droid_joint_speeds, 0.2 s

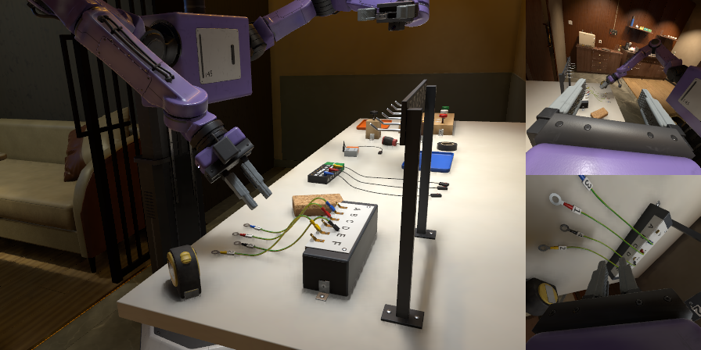R joints 162 63 -17 117 33 15 -62, 512 -426 102, 66 6 -75, 46 76 47, 22. L joints 127 34 39 73 64 -94 106, 564 95 425, -17 -98 -7, -99 17 2, 94. Torso joints 759. Camera 898 -1021 354, -51 81 -29, 85 52 -4

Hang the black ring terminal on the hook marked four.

[-0.01, 0.12, -0.23, 0.08, -1.09, 0.05, -0.64, 0.76, 0.00, 0.00, 0.00, 0.00, 0.00, 0.00, 0.00, 0.00, 0.000]
